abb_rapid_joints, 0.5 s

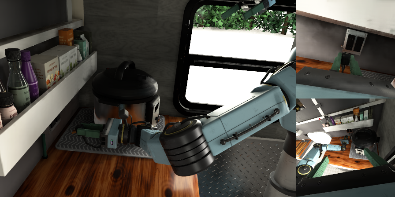R joints 170 21 -126 118 2 19 -20, 307 82 514, 29 79 -54, 90 -42 -11, 110. L joints 31 70 -63 99 -32 -78 -64, 487 571 137, 70 71 2, 71 -70 0, 25. Torso joints 484. Camera -148 897 563, 66 -64 -40, -67 -74 8
T_ROB_R: MoveAbsJ [169.6,21.0,-125.6,118.4,2.0,18.6,-19.6], vmax, fine, tool0;
T_ROB_R: g_MoveTo 110.0;
T_ROB_L: MoveAbsJ [31.0,70.0,-63.5,99.5,-31.6,-77.9,-63.6], vmax, fine, tool0;
T_ROB_L: g_MoveTo 24.8;
Set_torso [483.7];

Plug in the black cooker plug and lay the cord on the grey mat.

T_ROB_L: MoveAbsJ [33.1,60.0,-65.0,81.0,-51.3,-80.1,-54.7], vmax, fine, tool0;
T_ROB_L: g_MoveTo 0.1;
